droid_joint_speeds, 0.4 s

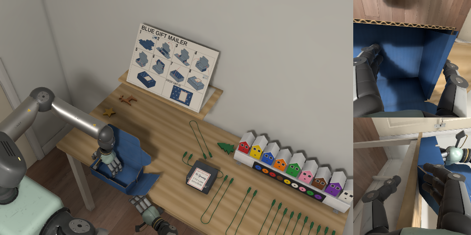R joints 53 65 -113 95 23 42 53, 437 -172 776, 25 95 -16, 4 16 99, 45, tips 0 -32 145, 23 30 147, 0 31 146, -23 28 146. L joints 103 4 -125 91 -66 12 86, 509 65 812, 0 18 -98, -2 98 18, 119, tips 0 70 145, 23 -68 147, 0 -67 147, -23 -77 144. Torso joints 687. Base. Camera -123 -682 2243, 57 32 -75, 52 -85 3

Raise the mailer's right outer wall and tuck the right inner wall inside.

[0.83, -0.01, -0.27, 0.15, -0.89, 0.13, -0.20, 0.64, 0.000, 0.000, 0.000, 0.000, 0.000, 0.000, 0.000, 0.000, 0.000, 0.000, 0.003, 0.000, 0.01, 0.01, 0.01, 0.01, 0.00, 0.00, 0.00, 0.03, 0.000, 0.000, 0.000, 0.000, 0.000, 0.000, 0.000, -0.003, -0.001, 0.000, 0.024, 0.008, -0.003, 0.000, 0.000, 0.000]
